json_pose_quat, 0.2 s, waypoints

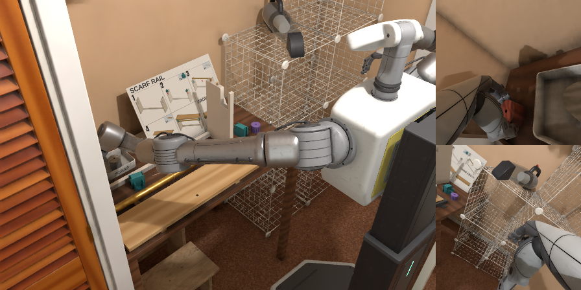R 356 -511 240, 0 0 -100, 100 0 0, 104, tips 9 -10 133, 25 112 135, 7 113 135, -11 113 131. L 773 598 30, -15 15 -98, -70 -71 0, 42, tips 14 -21 134, 25 -80 136, 7 -79 135, -12 -77 131. Base. Camera -406 933 1107, 61 -49 -63, -63 -77 -1
{"right": {"position": [0.356, -0.511, 0.240], "rotation": [0.001, -0.707, -0.707, 0.000], "gripper": 0.104, "thumb": [0.009, -0.010, 0.133], "index": [0.025, 0.112, 0.135], "middle": [0.007, 0.113, 0.135], "ring": [-0.011, 0.113, 0.131]}, "left": {"position": [0.773, 0.598, 0.030], "rotation": [0.041, -0.920, 0.377, 0.098], "gripper": 0.042, "thumb": [0.014, -0.021, 0.134], "index": [0.025, -0.080, 0.136], "middle": [0.007, -0.079, 0.135], "ring": [-0.012, -0.077, 0.131]}, "base": [0.000, 0.000, 0.000]}

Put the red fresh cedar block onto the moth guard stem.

{"right": {"rotation": [0.002, -0.707, -0.707, 0.000]}, "left": {"gripper": 0.024, "thumb": [0.017, -0.054, 0.125], "index": [0.023, -0.062, 0.132], "middle": [0.007, -0.071, 0.133], "ring": [-0.012, -0.075, 0.132]}}
